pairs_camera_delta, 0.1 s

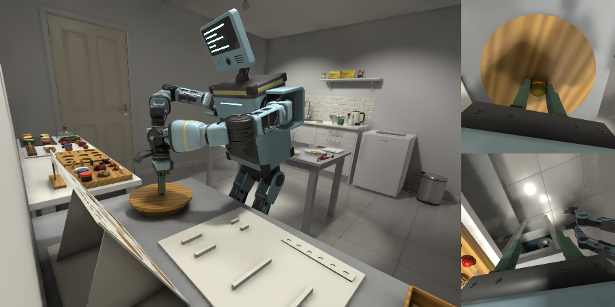R -396 -20 1211, -4 97 25, 78 -12 61, 70. L -274 137 865, -5 97 25, -45 -24 86, 31. Base. Camera 1237, 5 -97 -25

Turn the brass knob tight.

R: position x=+0 y=+0 z=+0 | L: position x=+1 y=+2 z=+1 rotation rx=-0.5 ry=+12.5 rz=+2.9 grip=-6 | base forward=+0 left=+0 turn_left=+0.0
